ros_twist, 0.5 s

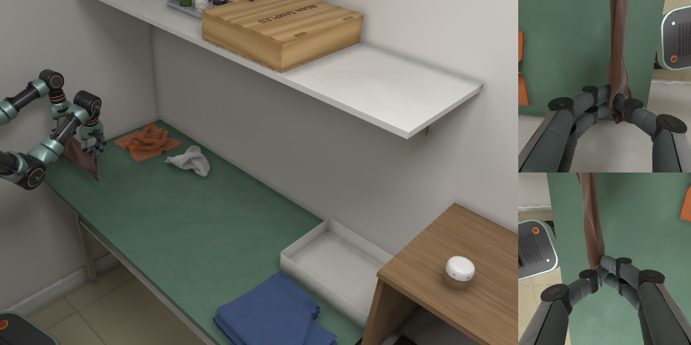R 584 -108 192, 9 18 -98, 97 -23 5, 0, tips 0 -5 146, 12 4 148, -12 6 147. L 622 72 184, 2 -13 -99, -97 23 -5, 0, tips 0 18 144, 12 2 144, -12 3 145. Base. Camera -451 -1438 1243, 70 41 -58, 53 -85 4

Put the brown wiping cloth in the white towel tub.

right_twist: {linear: {x: 0.001, y: 0.004, z: 0.008}, angular: {x: 0.03, y: -0.04, z: 0.06}}
right_gripper: {position: 0.000}
right_thumb: {thumb_x: 0.000, thumb_y: 0.000, thumb_z: 0.000}
right_index: {index_x: 0.000, index_y: 0.000, index_z: 0.000}
right_middle: {middle_x: 0.000, middle_y: 0.000, middle_z: 0.000}
left_twist: {linear: {x: -0.010, y: 0.005, z: 0.010}, angular: {x: -0.06, y: -0.04, z: 0.06}}
left_gripper: {position: 0.000}
left_thumb: {thumb_x: 0.000, thumb_y: 0.000, thumb_z: 0.000}
left_index: {index_x: 0.000, index_y: 0.000, index_z: 0.000}
left_middle: {middle_x: 0.000, middle_y: 0.000, middle_z: 0.000}
cmd_vel: {linear: {x: 0.000, y: 0.000}, angular: {z: 0.000}}
